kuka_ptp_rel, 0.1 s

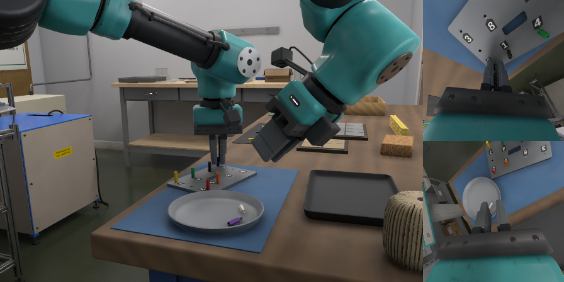R joints -7 51 70 26 66 95, 709 -92 95, -13 67 -73, 97 -6 -23, 14. L joints -14 70 46 -21 70 -116, 827 92 28, 0 0 -100, -66 75 0, 5. Camera 249 -349 224, 77 60 -22, 62 -79 -2

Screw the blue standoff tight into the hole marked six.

R: GRIP(13.3)
L: PTP_REL {A1 0.00, A2 -0.03, A3 0.08, A4 -0.03, A5 -0.08, A6 -11.35}
L: GRIP(4.4)
